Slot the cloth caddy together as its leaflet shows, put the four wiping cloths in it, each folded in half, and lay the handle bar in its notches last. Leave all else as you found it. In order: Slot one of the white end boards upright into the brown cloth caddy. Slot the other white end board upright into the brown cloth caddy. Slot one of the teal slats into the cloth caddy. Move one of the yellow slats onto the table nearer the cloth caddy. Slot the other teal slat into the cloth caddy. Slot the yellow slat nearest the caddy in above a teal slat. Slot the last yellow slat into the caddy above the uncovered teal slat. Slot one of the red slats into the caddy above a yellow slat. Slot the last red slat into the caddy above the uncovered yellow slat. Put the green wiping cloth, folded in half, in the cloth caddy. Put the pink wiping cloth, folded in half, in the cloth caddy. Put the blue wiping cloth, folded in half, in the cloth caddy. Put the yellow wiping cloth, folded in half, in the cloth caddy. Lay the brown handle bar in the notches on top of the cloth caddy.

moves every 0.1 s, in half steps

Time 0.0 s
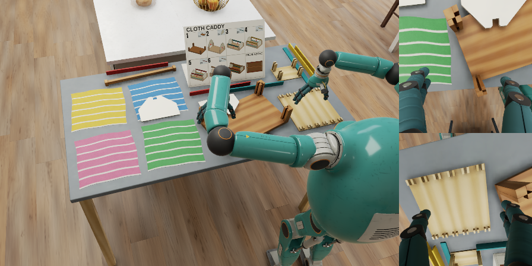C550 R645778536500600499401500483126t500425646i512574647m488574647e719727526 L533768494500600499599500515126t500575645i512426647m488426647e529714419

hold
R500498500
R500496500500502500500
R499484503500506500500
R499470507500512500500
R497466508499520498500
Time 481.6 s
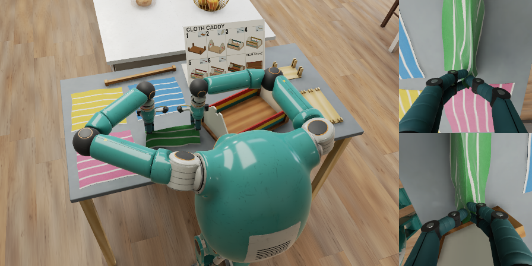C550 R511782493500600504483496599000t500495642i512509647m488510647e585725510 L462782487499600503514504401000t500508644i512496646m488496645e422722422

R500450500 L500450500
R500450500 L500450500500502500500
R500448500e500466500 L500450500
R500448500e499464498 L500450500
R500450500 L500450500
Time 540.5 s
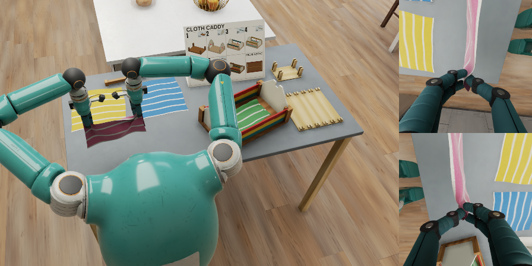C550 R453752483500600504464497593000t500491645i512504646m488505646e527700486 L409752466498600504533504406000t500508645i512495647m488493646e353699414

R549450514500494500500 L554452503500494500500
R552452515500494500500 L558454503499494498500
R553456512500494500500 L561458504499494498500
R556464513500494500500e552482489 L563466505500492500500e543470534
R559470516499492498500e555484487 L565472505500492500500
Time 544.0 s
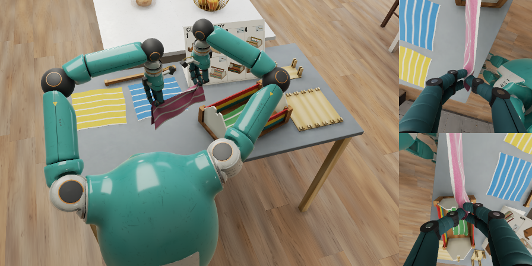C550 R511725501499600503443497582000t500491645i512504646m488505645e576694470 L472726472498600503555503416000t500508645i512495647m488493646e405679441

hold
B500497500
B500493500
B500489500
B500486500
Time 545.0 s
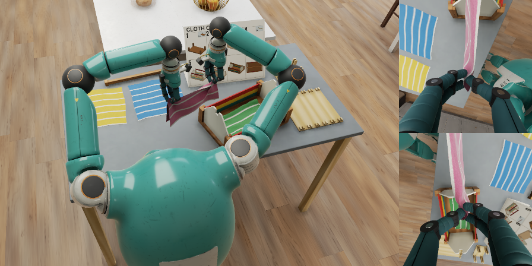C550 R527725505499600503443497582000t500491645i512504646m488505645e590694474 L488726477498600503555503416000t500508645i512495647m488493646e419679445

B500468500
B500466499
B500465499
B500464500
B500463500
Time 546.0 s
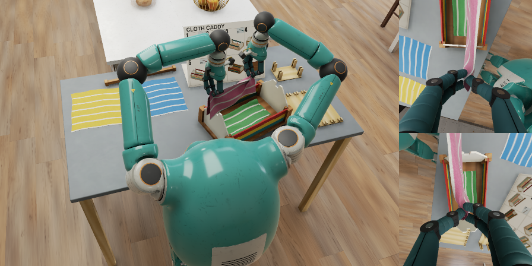C550 R566725517499600503443497582000t500491645i512504646m488505645e629694485 L527726488498600503554503416000t500508645i512495647m488493646e458679457

B500465499
B500466500
B500468500
B499470500
B499473499
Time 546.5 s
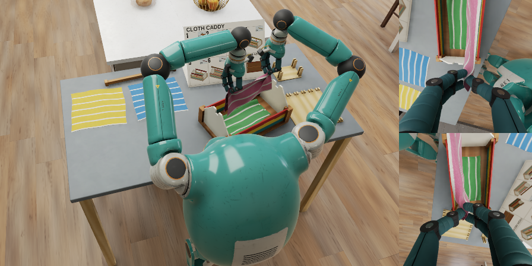C550 R582725521499600503443497582000t500491645i512504646m488505645e646694490 L543726493498600503554503416000t500508645i512495647m488493646e475679462

B500476499
B500479500
B500482500
B500486500
B500489500
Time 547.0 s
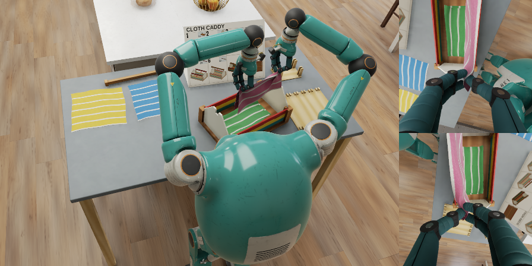C550 R594725524499600503443497582000t500491645i512504646m488505645e657694493 L554726496498600503554503416000t500508645i512495647m488493646e486679465

B500493500
B500497500
hold
hold
hold
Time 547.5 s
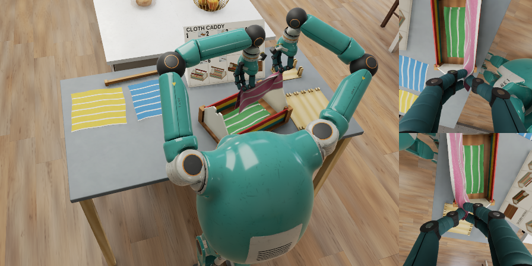C550 R594725525499600503443497582000t500491645i512504646m488505645e659694493 L555726496498600503554503416000t500508645i512495647m488493646e488679466

hold
hold
hold
hold
hold
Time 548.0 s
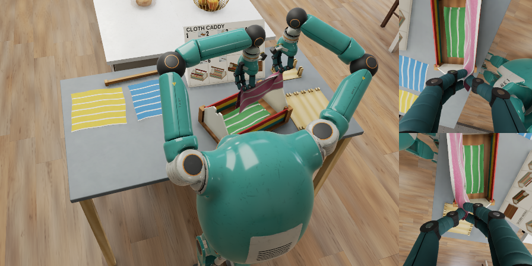C550 R594725525499600503443497582000t500491645i512504646m488505645e659694493 L555726496498600503554503416000t500508645i512495647m488493646e488679466

hold
hold
hold
hold
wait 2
R501496497 L501496497
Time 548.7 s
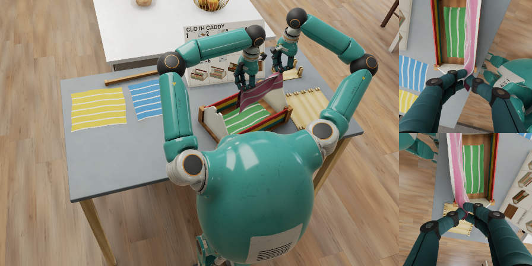C550 R594725525499600503443497582000t500491645i512504646m488505645e659694493 L555726496498600503554503416000t500508645i512495647m488493646e488679466

R502494495503500501500e507490491 L502496495503500501500
R503510497e512488486 L503510497
R506532498e513500490 L504530500500500500500
R507548501498502501500 L506546504
R508554503 L507554506
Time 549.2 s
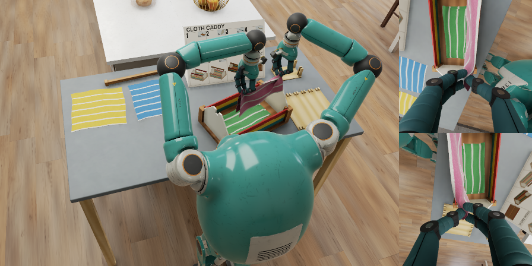C550 R596730524499600504444496583000t500491645i512504646m488505645e662693491 L556731496498600504554504416000t500508645i512495647m488493646e488681467

R507558501498502501500 L508558503497500499500
R506558499 L509558500
R506556499 L507556501
R506556499498500501500 L504556500
R506558498 L504558498
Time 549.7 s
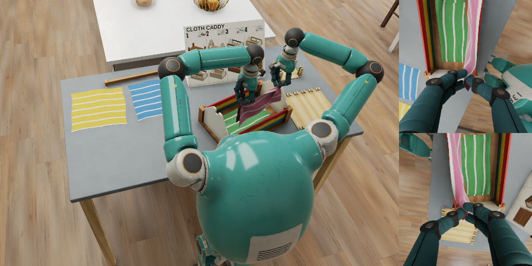C550 R597746524498600502445497583000t500491645i512504646m488505645e666699490 L558747497498600502554503416000t500508645i512495647m488493646e488689471

R505558496 L503558497499502498500e499522507
R504558494499500498500 L502556495
R502556495 L502554495500500500500
R502552495 L502550495
R501540497 L503538497
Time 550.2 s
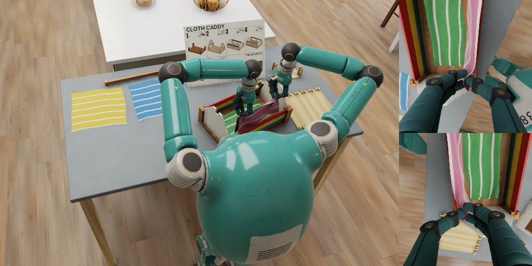C550 R598762523499600502445498583000t500491645i512504646m488505645e668704490 L559762495499600502554502416000t500508645i512495647m488493646e488696473

R502524499 L502522499
R502510499 L500510500
hold
R500502500
hold
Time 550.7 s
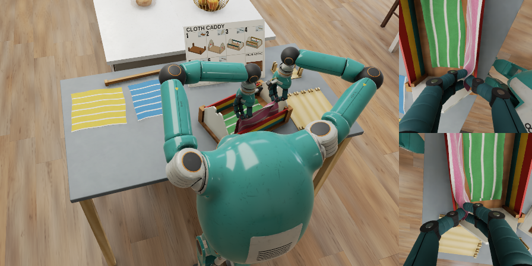C550 R599765523499600502445498583000t500491645i512504646m488505645e668705490 L559765495499600502554502416000t500508645i512495647m488493646e488697474

L500500500
hold
hold
R499498498 L501500497
R500498496 L502498495
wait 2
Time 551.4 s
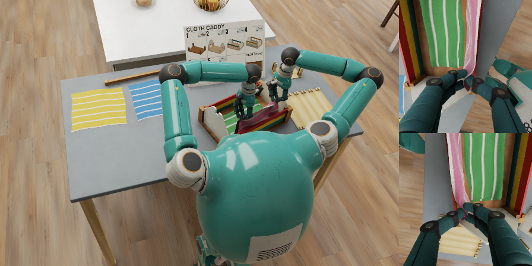C550 R599765522499600502445498583000t500491645i512504646m488505645e668705490 L559765494499600502554502416000t500508645i512495647m488493646e488697474

hold
hold
hold
hold
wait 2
L500502500
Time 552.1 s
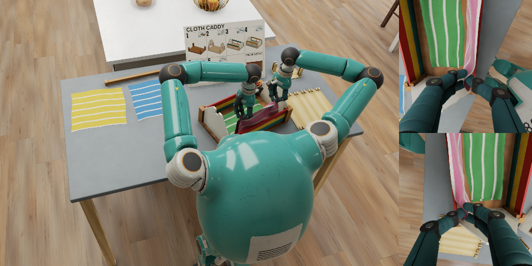C550 R599765522499600502445498583000t500491645i512504646m488505645e668705490 L559765494499600502554502416000t500508645i512495647m488493646e488697474

R500502500 L498504501
R500510500 L498512501
R500520500497500499500 L496518502497500499500
R498526501 L496524502
R497528503 L495528504
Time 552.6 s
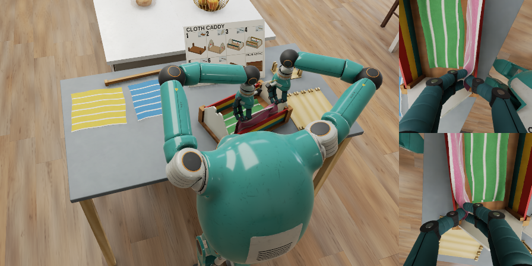C550 R598769522499600501445499583000t500491645i512504646m488505645e668707491 L558769495499600501554501416000t500508645i512495647m488493646e488700475

R498530505 L494530507
R497528508 L493530509
R492526512 L492526512
R489524516501500502500 L489524516
R488522518 L488522518501500502500
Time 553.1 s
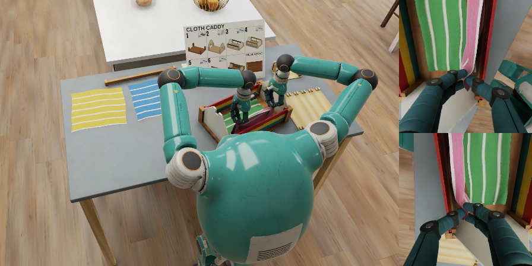C550 R597777525499600501445499583000t500491645i512504646m488505645e666711493 L556777498499600501553501416000t500508645i512495647m488493646e487704476

R487518521 L487518521
R487518521503500501500 L487518521503500501500
R487518521 L485518522
R487518521 L485518522
R486516523 L485516522
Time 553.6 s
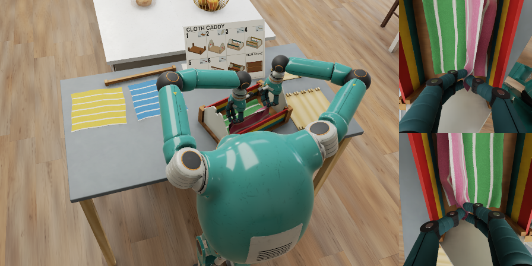C550 R593782530498600502445498583000t500491645i512504646m488505645e662714497 L553782503498600502554502416000t500508645i512495647m488493646e485708476

R485516522503500501500 L488516523503500501500
R487516521 L488518523
R487518521 L487518521e500506500
R485518522 L485518522
R485516522503500501500 L485516522503500501500
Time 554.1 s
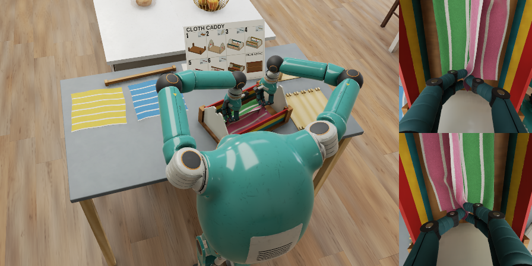C550 R589786536498600503445497583000t500491645i512504646m488505645e657718501 L549786509498600503554503416000t500508645i512495647m488493646e485710476

R488516523 L485518522
R487518521 L487518521
R489520520 L489520520
R490518517 L489518516
R492516512 L492514512
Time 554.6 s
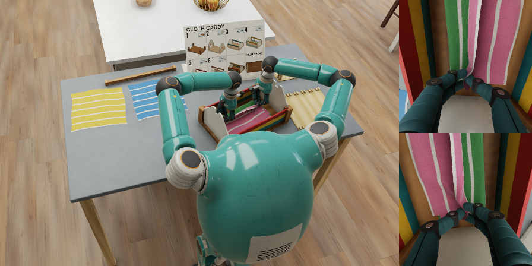C550 R585791542497600503445496583000t500491645i512504646m488505646e652721503 L545792515497600504554504416000t500508645i512495647m488493646e484714476

R494510507 L496510506
L499506503
hold
R500500500
hold
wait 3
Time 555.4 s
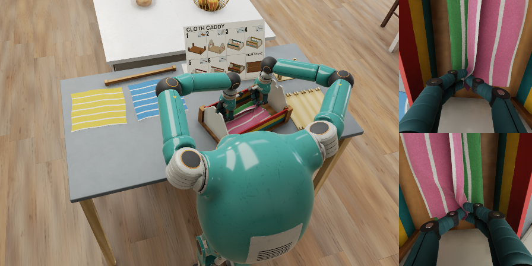C550 R585793543497600504445495583000t500491645i512504646m488505645e651722504 L545793516497600504553504416000t500508645i512495647m488493646e484715477

R501502497 L499500498
L499502498
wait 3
Rt500518490i500486492m500488493 Lt500482490i500515492m500513494
Rt500505496i500499497m500500498 Lt500495496i500502497m500502498
Rt500490500i500514500m500513501 Lt500510499i500487499m500489500
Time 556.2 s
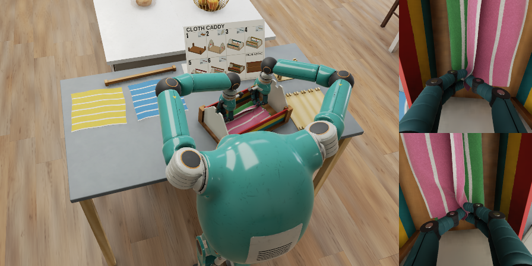C550 R585793542497600504445495583000t500491644i512504646m488506645e652722504 L545793516497600504554504416000t500509645i512495646m488493646e484715477

Rt500485501i500519501m500517501 Lt500515501i500482500m500484501
Rt500484502i500519502m500517502 Lt500517502i500481501m500484501
Rt500492501i500510501m500509501 Lt500509501i500490501m500491501
Lm500497500
hold
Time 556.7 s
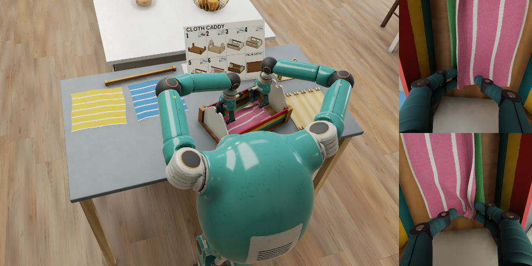C550 R585793542497600504445495583030t500476645i512523647m488523647e652722504 L545793516497600504554504416030t500525645i512477646m488477647e484715477

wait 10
L500498500
R500496500 L500496500
R499490503 L499488503
R497482503 L499478503
R497474503 L498470505
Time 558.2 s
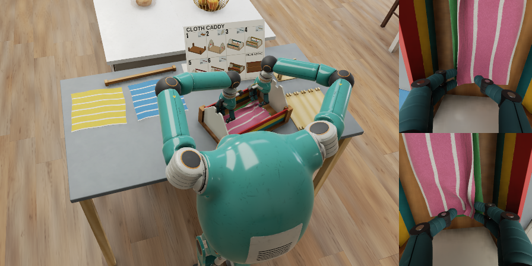C550 R585791543497600504445495583030t500476645i512523647m488523647e651721504 L545791516497600504554505416030t500525645i512477647m488477647e484714476

R497470503 L498464505498500501500
R497464503 L497454503
R497456503497500499500e494474502 L498446501e498466494
R496444500 L497434497e495458493
R497434497 L496426495e493458490
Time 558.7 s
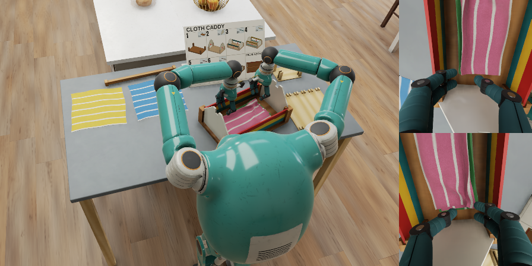C550 R584779543498600503445496583030t500476645i512523647m488523647e650716504 L544777516497600503554504416030t500525645i512477647m488477647e483706475

R496428495 L496422495e495458489
R496426495 L496420495e497458488
R496428495500500500500 L492426497e495462489
R492430497 L486432502500502500500
R483440501500502500500 L468452512500504500500
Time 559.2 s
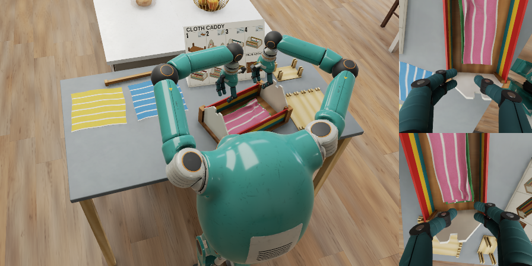C550 R583761542497600503445496583030t500476645i512523647m488523647e649707503 L542758516497600503553504416030t500525645i512477647m488477647e481695472

R468452503500504500500 L448472520500508500500
R449470509500508500500 L433488527500510500500
R436486514500512500500 L427494532500510500500
R430494515500512500500 L425498533498512501500
R428496516500512500500 L427498532500512500500
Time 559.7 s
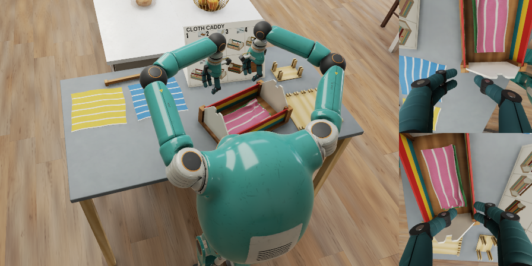C550 R568752545498600503452497588030t500476645i512523647m488523647e636705508 L524752523497600503545504411030t500525645i512477647m488477647e472696469

R427496516500512500500 L427496534500510500500
R427498516500512500500e424492511 L425496533500510500500e476502489
R427496516502514499500 L425498533500512500500
R430496515503514501500 L428498531501512502500
R440500513501510502500 L436500528501510502500
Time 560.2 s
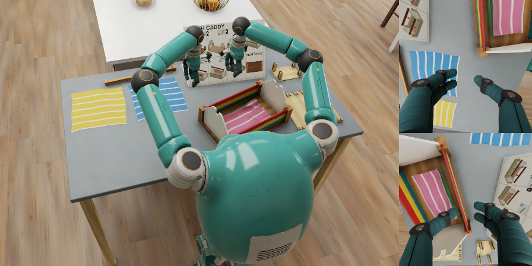C550 R548751548498600503463497593030t500476645i512523647m488523647e615704511 L504751531498600503535503406030t500525645i512477647m488477647e465698466

R453498512500508500500 L449498522500508500500
R473498507 L469498513
R488500503 L485500506
R498500501501500502500
hold
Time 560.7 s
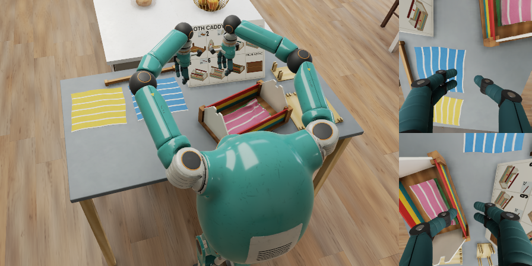C550 R541751550499600503467497594030t500476645i512523647m488523647e606704510 L496751535498600503532503405030t500525645i512477647m488477647e464699466

hold
hold
hold
B501503500
B502508500
B503514500
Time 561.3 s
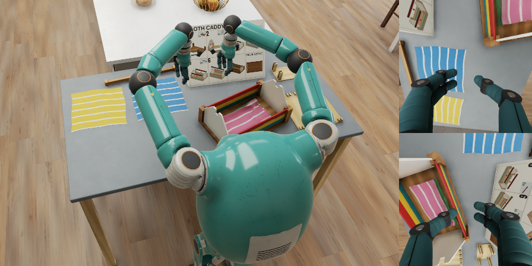C550 R540751550498600503467496594030t500476645i512523647m488523647e605704510 L495751535498600503532503405030t500525645i512477647m488477647e462699466

B504520500
L496500500 B505524500
B506528500
B507531500
R498500501 B507533500
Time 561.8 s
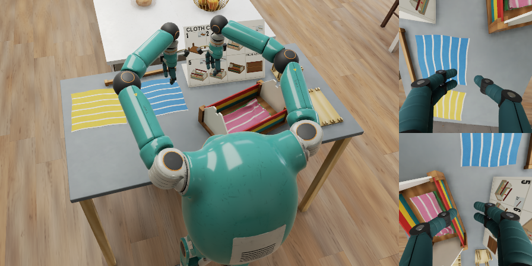C550 R528751549498600503467496594030t500476645i512523647m488523647e591704509 L482751534498600503532503405030t500525645i512477647m488477647e448699465

B508535500
B508535500
B508535500
B507533500
B507531500
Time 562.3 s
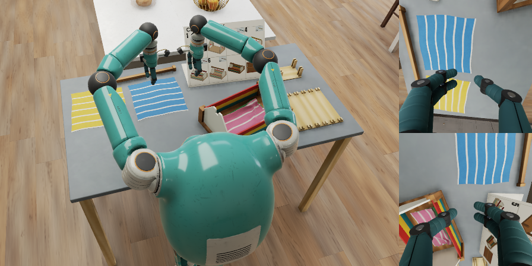C550 R506751547498600503467497594030t500476645i512523647m488523647e572704508 L460751532498600503532503405030t500525645i512477647m488477647e429699464

B506528500
B505524500
B504520500
B503515501
B502509500
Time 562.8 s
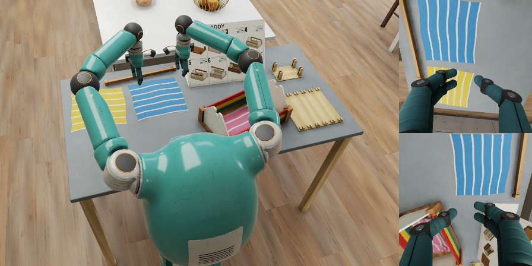C550 R493751546498600503466497594030t500476645i512523647m488523647e559704507 L447751531498600503532503405030t500525645i512477647m488477647e416699462

hold
hold
hold
hold
hold
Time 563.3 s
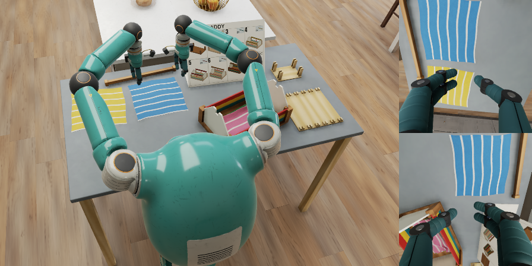C550 R493751546498600503467496594030t500476645i512523647m488523647e558704507 L447751531498600503532503405030t500525645i512477647m488477647e415699462

hold
R499520503497500499500e501538517 L501520502497500499500e488540514
R499550503495500498500e501586539 L502550504495500498500e472590532
R499572503e506614550 L498572505e464618542
R500552504e507604543 L497552503e466606532
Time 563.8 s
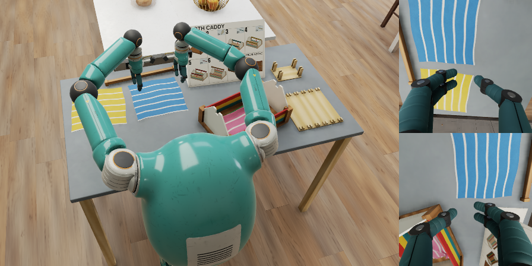C550 R492762547499600499467500594030t500476645i512523647m488523647e558720513 L447762532500600499532500405030t500525645i512477647m488477647e411716468

R500530500e503586532 L499530498503500501500e476590526
R502522495503500501500e497578528 L501522493503500501500e487584525
R500510496504500500500e492568523 L502510495503500501500e493574525
R499494498504500500500e491538515 L499494498503500501500e502548519
R499488498 L500490500e506518508
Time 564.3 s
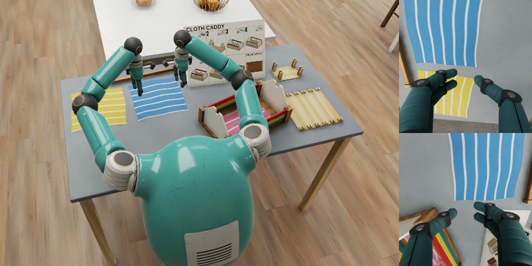C550 R493767546498600503467497594030t500476645i512523647m488523647e558740520 L447767531499600502532503405030t500525645i512477647m488477647e407738474

L502492499501500502500
hold
hold
hold
hold
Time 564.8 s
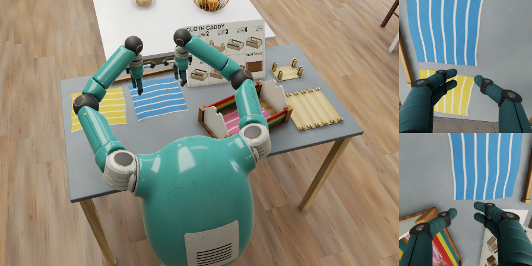C550 R493766546498600503467497594030t500476645i512523647m488523647e557739520 L447766531498600503532503405030t500525645i512477647m488477647e407737474

hold
hold
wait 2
R501504502t500503500i500496500m500496500 L501502502t500497500i500503500m500503500
R501506506t500504500i500495500m500495500e503494501 L498506505t500496500i500505500m500505500e497492499
R497514519t500504500i500495500m500495500e503486501 L496512517t500496500i500505500e497484499
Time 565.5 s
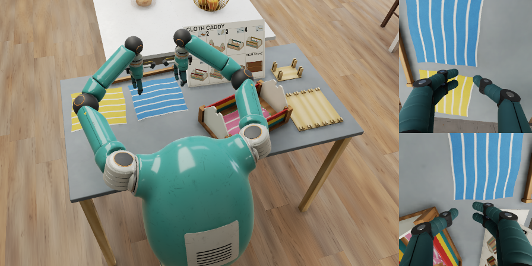C550 R493767547498600503467497594024t500479645i512520647m488520647e558738520 L447767532498600503532503405024t500522645i512480647m488480647e407737474

R493520529t500504500i500495500m500495500e498480501 L493520529t500496500i500505500m500505500e503482501
R491528539t500504500i500495500m500495500e493478499 L491528539t500496500i500505500m500505500e511480504
R490532548t500504500i500495500m500495500e486478497 L489532546t500496500i500505500m500505500e516480506
R492534551t500504500i500495500m500494500e475490498 L488534549502502499500t500496500i500505500m500505500e523492512
R490536552t500504500i500495500 L486536549t500496500i500505500m500505500
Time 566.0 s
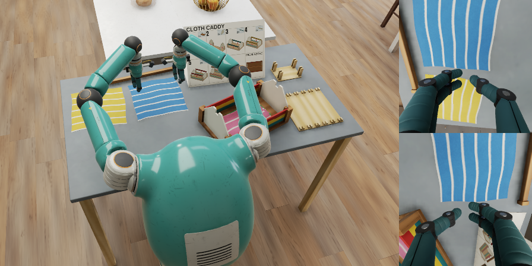C550 R490774558499600502467497594012t500484645i512514647m488513647e554733520 L444774542498600502531503405013t500516645i512486647m488486647e411732476

R489534550t500504501 L486534549t500496500
R490534548t500502499i500498499m500498499 L488534547t500496500
R490528543502500499500t500507497i500494497m500493497 L490528542t500496499i500504499m500504499
R493524534t500502500i500499500m500499500 L493524534t500498500i500501500m500501500
R496514521t500500501i500501501m500501501 L496514521t500497499i500503499m500503499
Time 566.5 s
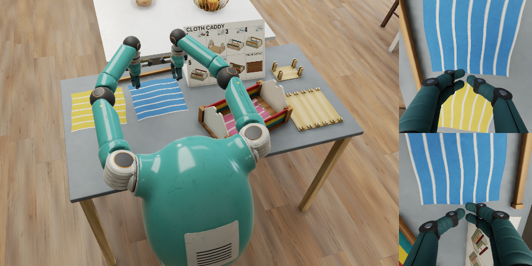C550 R487783570499600502467498594001t500490644i512508646m488508646e542735518 L441782555499600503531503405002t500511645i512491646m488491646e422734481

R498506510 L498506510t500500501i500499500m500499500
hold
hold
R500502500
L500502500499500498500
hold
